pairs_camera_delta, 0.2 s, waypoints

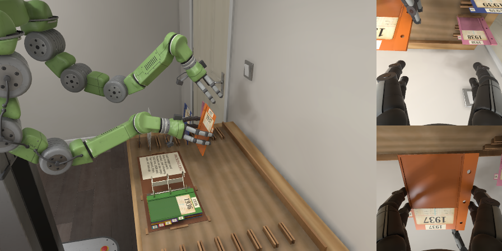R 61 19 1094, 94 11 33, -25 -46 85, 121, tips 19 -69 147, 18 69 148, -18 69 148, -18 -69 148. L 95 -145 1156, 57 64 51, -25 -45 85, 126, tips 18 76 146, 18 -76 146, -18 -75 146, -18 75 146. Base. Camera 719, -1 -89 -46

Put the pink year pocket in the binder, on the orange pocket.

R: position x=-5 y=+22 z=-28 rotation rx=-2.5 ry=-4.2 rz=+8.3 grip=-15 thumb thumb_x=+0 thumb_y=+6 thumb_z=+1 index index_x=+0 index_y=-10 index_z=+3 middle middle_x=+0 middle_y=-9 middle_z=+3 ring ring_x=+0 ring_y=+9 ring_z=+3 | L: position x=+4 y=-2 z=+55 rotation rx=-0.5 ry=-0.3 rz=+0.5 thumb thumb_x=+0 thumb_y=+0 thumb_z=+0 index index_x=+0 index_y=+0 index_z=+0 middle middle_x=+0 middle_y=+0 middle_z=+0 ring ring_x=+0 ring_y=+0 ring_z=+0 | base forward=+0 left=+0 turn_left=+0.0
